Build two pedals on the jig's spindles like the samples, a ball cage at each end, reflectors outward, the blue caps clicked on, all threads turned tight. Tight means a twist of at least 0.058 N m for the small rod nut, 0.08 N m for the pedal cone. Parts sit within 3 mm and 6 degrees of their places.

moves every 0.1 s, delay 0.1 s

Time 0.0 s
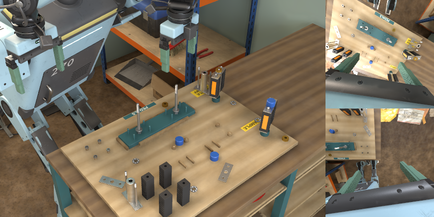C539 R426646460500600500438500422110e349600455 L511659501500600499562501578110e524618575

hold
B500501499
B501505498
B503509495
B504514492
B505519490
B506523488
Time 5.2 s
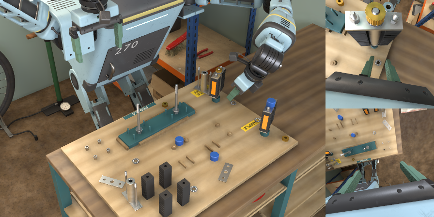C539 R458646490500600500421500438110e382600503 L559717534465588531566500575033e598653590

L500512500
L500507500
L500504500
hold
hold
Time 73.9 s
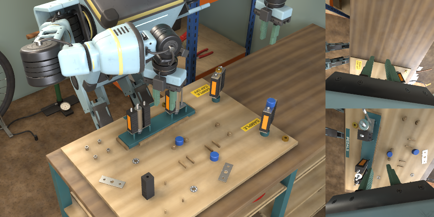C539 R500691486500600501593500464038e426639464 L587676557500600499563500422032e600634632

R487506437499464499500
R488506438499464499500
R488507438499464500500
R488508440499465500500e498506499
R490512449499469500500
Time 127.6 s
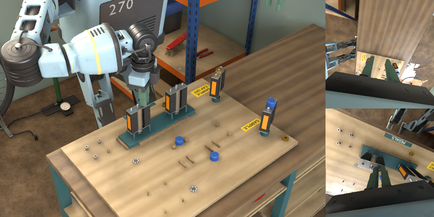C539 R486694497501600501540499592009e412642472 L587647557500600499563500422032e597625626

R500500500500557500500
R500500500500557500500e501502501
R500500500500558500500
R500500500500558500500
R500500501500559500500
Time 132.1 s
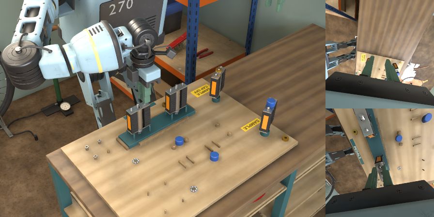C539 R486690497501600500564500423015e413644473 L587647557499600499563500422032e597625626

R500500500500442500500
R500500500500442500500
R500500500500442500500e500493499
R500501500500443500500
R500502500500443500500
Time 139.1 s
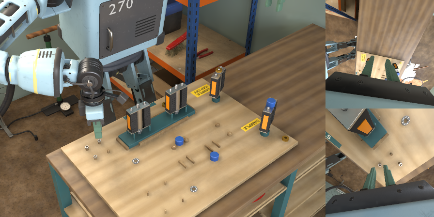C539 R451714484501600501514501401022e375645484 L587647557499600499563500422032e597624626

hold
hold
R500506500500499500500
R500513500
R500516501
R500515500
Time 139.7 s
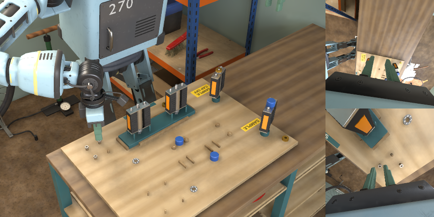C539 R451716484501600501515501401022e375646484 L587647557500600499563500422032e597624626

R500512500
R500508500
hold
hold
R500500500500500500478
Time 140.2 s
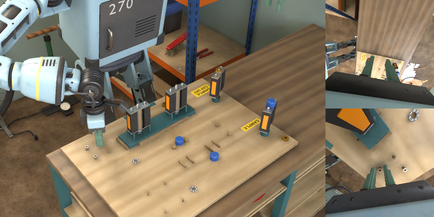C539 R451722485501600501515501401022e376649484 L587646557500600499563500422032e597624626

hold
hold
hold
hold
hold
R501490501500497500500
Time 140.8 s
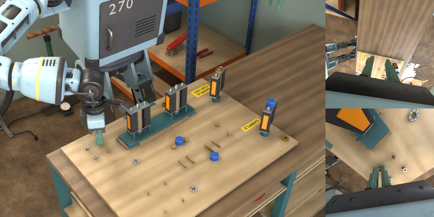C539 R451722484501600501515501401009e376649484 L587647557500600499563500422032e597624626

R504479502500492500500
R514466506499476500500
R523457512499459500500
R529454515500449500500e527490485
R531457515500446500500e532489484
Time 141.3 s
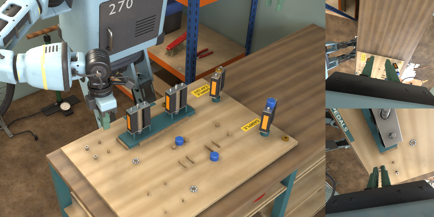C539 R458706488501600500555499417009e379646481 L587646557500600499563500422032e597624626

R531461516500445500500
R530467516500445500500
R530478516500445500500
R531488516500445500500
R531493517500445500500
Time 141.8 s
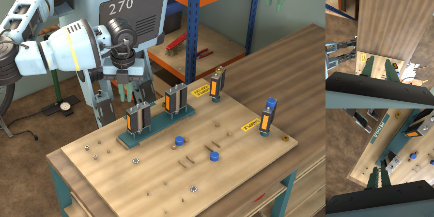C539 R474689497501600500600499504009e398642474 L587646557500600499563500422032e597624626

R531494517500445499500e538495496
R530494517500445499500
R531494516500445499500
R531495516499444500500
R529497515499446500500
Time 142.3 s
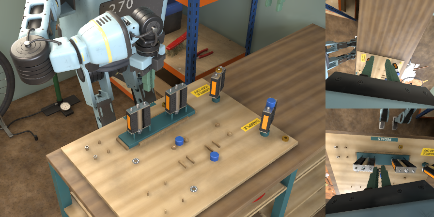C539 R491686506501600501549499587009e419640472 L587646557500600499563500422032e597624626

R526499514500452500500
R522502512500461499500
R515506508500474499500
R508508504500486500500
R503506501500493500500
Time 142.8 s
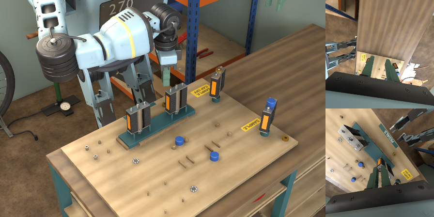C539 R502687512501600500481500598009e434640475 L587647557500600499563500422032e597624626

hold
hold
hold
R503502501
R506503502
R507504502
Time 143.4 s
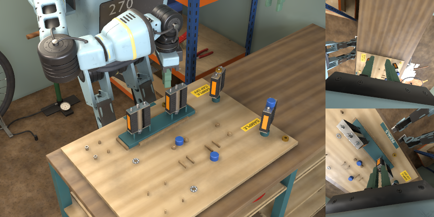C539 R503688512501600500477500597009e435641475 L587646557500600499563500422032e597624626

R507504501
R504506500
R501507500
R500507500
R500507500
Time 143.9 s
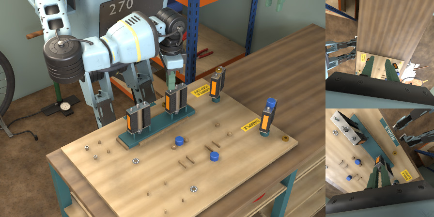C539 R505691513501600500477500597009e437642476 L587647557500600499563500422032e597624626

R500507500
R500506500
hold
R500502500
hold
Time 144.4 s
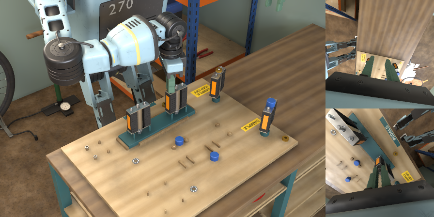C539 R505694513501600500477500597009e437644476 L587646557500600499563500422032e597624626

hold
R500502500501518500500
R500502501501538500500e500502500
R500502501500551500500
R500502501500556500500
R500502501500560500500
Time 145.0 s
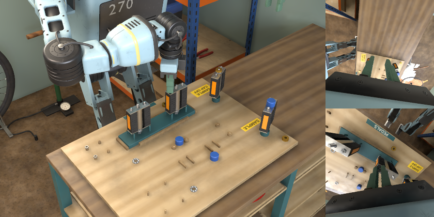C539 R505694513501600500523499597009e437644476 L587647557499600500563500422032e597625626

R500502501500560501500
R501502501500560500500
R501502501500560500500
R500502501500560500500
R500502500500561500500e501508503
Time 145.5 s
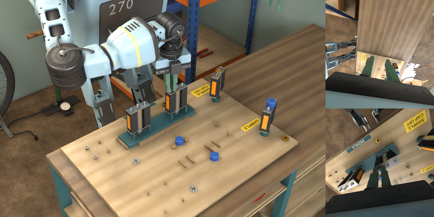C539 R506694513501600500597499525009e437649478 L587647557500600499563500422032e597625626

R501502500501560500500
R501502501501560500500
R500502501500560500500
R500502500500560501500
R500502500501560500500
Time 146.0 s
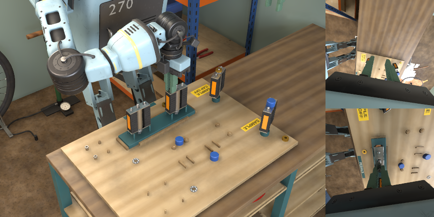C539 R506694513500600500566500425009e438654479 L587647557500600499563500422032e597625626

R500502500500561500500e500510504
R500502501500561500500
R501502501500560500500
R501501501500560500500
R500501500501560500500
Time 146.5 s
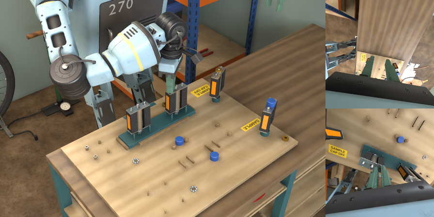C539 R506694512500600500463500407009e438660482 L587646557500600499563500422032e597625626

R500501501501560500500
R500501501500561500500e501513507
R500501501500559500500
R500500501500558500500e501511507
R500500501500549500500e499499499
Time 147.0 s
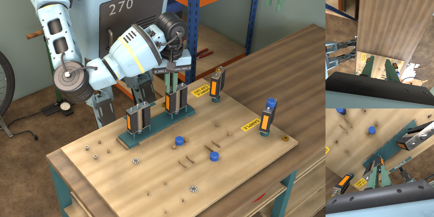C539 R506694512500600501400500491009e439667486 L587647557500600499563500422032e597625626

R500500501500537500500e497487492
R500500500500520500500
R500500500500508500500
hold
hold
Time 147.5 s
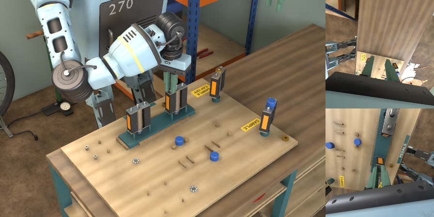C539 R505694512500600501411500545009e438665484 L587646557500600499563500422032e597624626

R500500500500499500510
R500500500500500500506
hold
hold
R500500500500497500500e499494496
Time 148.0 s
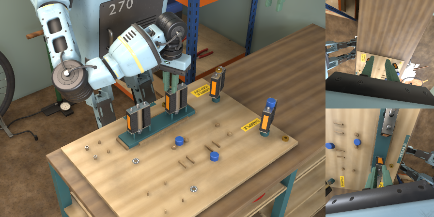C539 R505694512500600500411500546015e438665484 L587646557500600499563500422032e597624626

R501497501500482500500e498476487
R501494501500465500500e498456481
R500492499500452500500e498447481
R499492499500446500500e498461488
R499495500501443500500e499481494
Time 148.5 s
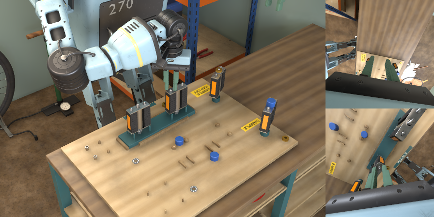C539 R506692513500600500400500502015e438650478 L587646557500600499563500422032e597624626

R500497501501443500500e500492497
R500499500500442500500
R500500500500442500500
R500500500500442500500
R500500499500442500500
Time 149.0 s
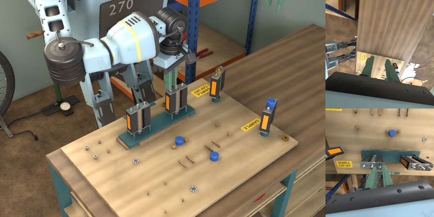C539 R506690513501600500449501414015e438643476 L587646557500600499563500422032e597625626

R500500499500442500500e500492499
R500500500500442500500
R500500500500443500500
R500501500500442500500
R500500500500442500500
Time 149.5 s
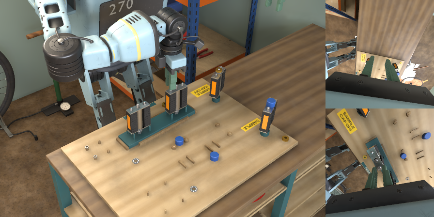C539 R506690513500600501550500413015e438640476 L587646557500600499563500422032e597625626

R500500500500443500500e501493499
R500500500500442500500
R500500500500442500500
R500501500500442500500
R500502500500442500500
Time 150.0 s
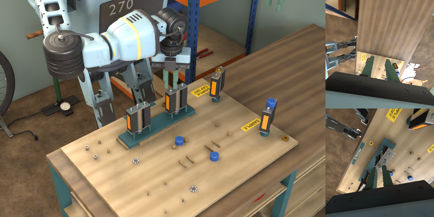C539 R506690513500600501600500502015e438638475 L587647557500600499563500422032e597625626

R500504500500443500500e500496500
R500505500500443499500e499496500
R500506500500442499500e499498500
R500507500500444500500
R500505500500452500500
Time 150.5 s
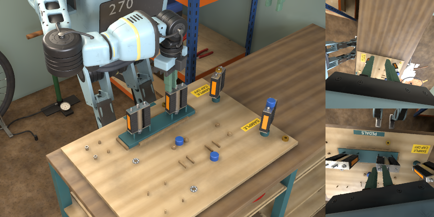C539 R506692513501600500547499588015e438637475 L587646557500600499563500422032e597624626

R500502500500464500485
R500500500500480500500
hold
hold
R500500500500503500500
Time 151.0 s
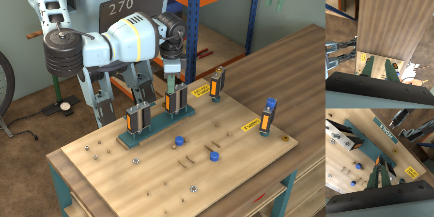C539 R506694513500600500494500600009e438636475 L587646557500600499563500422032e597624626

R500500500500518500500
R500500500500535500500
R500500500500548500500e500501500
R500500500500554500500
R500500500500557500500
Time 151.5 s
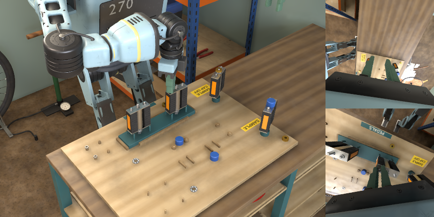C539 R506694513500600500539500592009e438637475 L587647557500600499563500422032e597625626

R500500500500557500500
R500500500500557500500
R500500500500558500500e500503500
R500500500500558500500
R500500500500558500500
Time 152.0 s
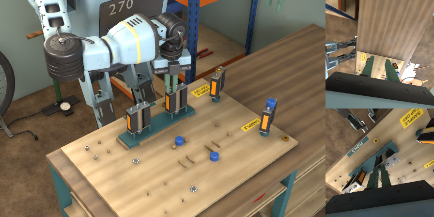C539 R506694513500600500599500512009e438640476 L587646557500600499563500422032e597625626

R500500500500557500500
R500500500500558500500e500504501
R500500500500558500500
R500500500500558500500
R500500500500558500500
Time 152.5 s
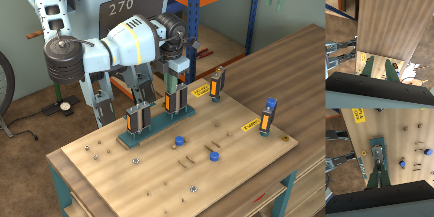C539 R506694513500600501559500419009e437643476 L587646557500600499563500422032e597625626

R500500500500558500500
R500500500500558500500e500505502
R500500500500558500500
R500500500500558500500
R500501501500558500500
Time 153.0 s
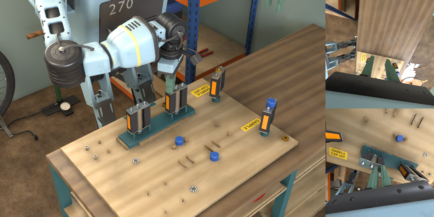C539 R506694513500600501458501409009e437647477 L587646557500600499563500422032e597624626

R500500501500558500500e501506501
R500500500500558500500
R500500500500558500500
R500500501500555500500
R500500501500547500500
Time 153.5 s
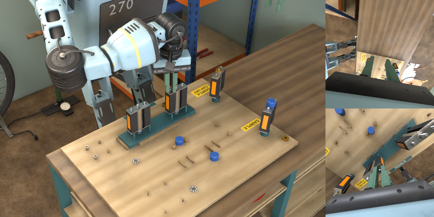C539 R506694513500600500400500493009e437651478 L587647557499600499563500422032e597625626

R500500500500536500500e500504502
R500500500500520500500
R500500500500507500500
hold
hold
